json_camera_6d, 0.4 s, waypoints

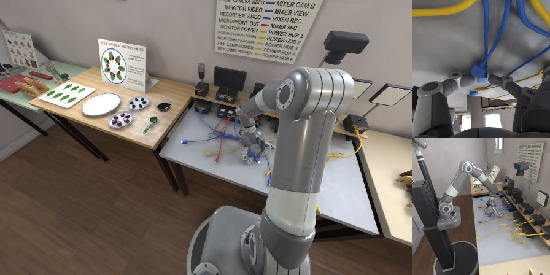R 274 116 791, 31 86 40, 89 -41 20, 26, tips 0 -25 157, 30 125 156, 0 24 160, -30 125 157. Base. Head 16 52. Camera 701, 0 -62 -79
{"arm": {"position": [0.274, 0.116, 0.791], "rotation": [-0.340, -0.291, 0.894, 0.888, -0.411, 0.204], "gripper": 0.026, "thumb": [0.000, -0.025, 0.157], "index": [0.030, 0.125, 0.156], "middle": [0.000, 0.024, 0.160], "ring": [-0.030, 0.125, 0.157]}, "base": [0.000, 0.000, 0.000], "head": [0.281, 0.906]}

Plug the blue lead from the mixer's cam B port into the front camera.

{"arm": {"position": [0.274, 0.118, 0.796], "rotation": [-0.334, -0.288, 0.897, 0.890, -0.408, 0.201], "gripper": 0.014, "thumb": [0.000, -0.021, 0.158], "index": [0.030, 0.124, 0.157], "middle": [0.000, 0.016, 0.160], "ring": [-0.030, 0.124, 0.157]}, "base": [0.000, 0.000, 0.000], "head": [0.282, 0.906]}
